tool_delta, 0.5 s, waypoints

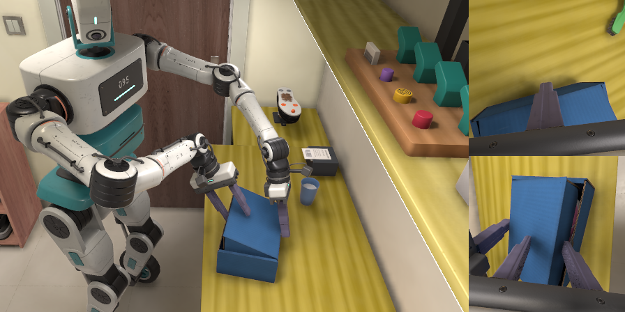R 58 837 840, 50 86 -9, -85 51 15, 58. L 207 880 813, 20 91 -36, -25 -31 -92, 0. Base. Camera 974, 4 60 80, 100 -6 0

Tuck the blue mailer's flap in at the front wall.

R500510506464500500506 L517461470500499500500 B500500500
